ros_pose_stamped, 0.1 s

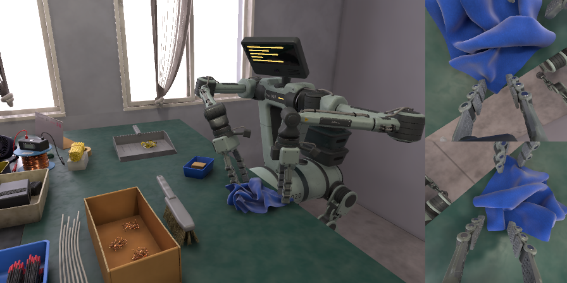R 456 299 789, -24 35 -91, 83 56 0, 52. L 376 429 785, 0 0 -100, -41 -91 0, 44. Camera 928 1109 1244, -39 -86 -32, -91 41 0
right_pose: {position: {x: 0.4558, y: 0.2989, z: 0.7890}, orientation: {x: -0.459, y: -0.862, z: -0.100, w: 0.190}}
right_gripper: {position: 0.0516}
left_pose: {position: {x: 0.3757, y: 0.4287, z: 0.7851}, orientation: {x: 0.978, y: -0.208, z: 0.000, w: 0.001}}
left_gripper: {position: 0.0443}

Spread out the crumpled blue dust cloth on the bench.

right_pose: {position: {x: 0.4559, y: 0.2988, z: 0.7892}, orientation: {x: -0.459, y: -0.862, z: -0.100, w: 0.190}}
left_pose: {position: {x: 0.3759, y: 0.4287, z: 0.7853}, orientation: {x: 0.978, y: -0.207, z: -0.001, w: 0.002}}
left_gripper: {position: 0.0418}
